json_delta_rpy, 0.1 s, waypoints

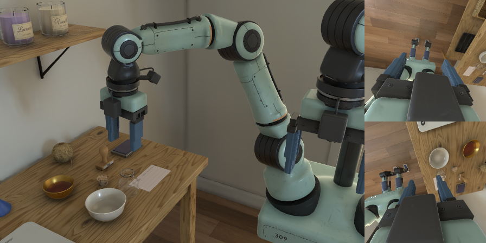R 242 -457 1066, -1 -7 -100, -6 -100 7, 56. L 296 -24 1154, 0 0 -100, 0 -100 0, 94. Camera 803 8 1470, -78 -44 -45, -49 87 0

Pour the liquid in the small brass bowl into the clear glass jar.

{"right": {"position": {"x": -1.9, "y": -58.3, "z": -30.0}, "rotation": {"roll": -0.3, "pitch": -0.2, "yaw": 0.1}, "grip": 0.48}, "left": {"position": {"x": 0.0, "y": -0.1, "z": 0.0}}}
